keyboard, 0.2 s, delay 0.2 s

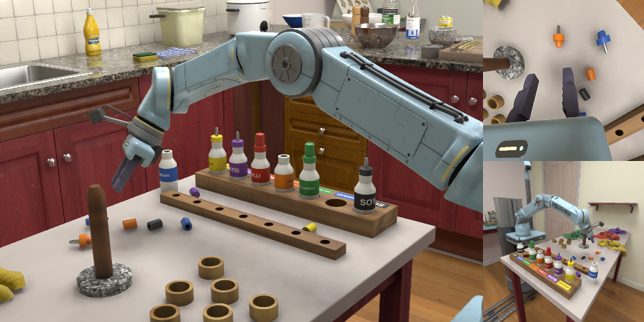R -241 388 1102, -53 82 -23, -26 10 96, 37. Camera 506, -1 31 95, 100 3 0

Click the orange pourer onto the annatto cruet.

> a21 f25 s8 i3 e3 l4
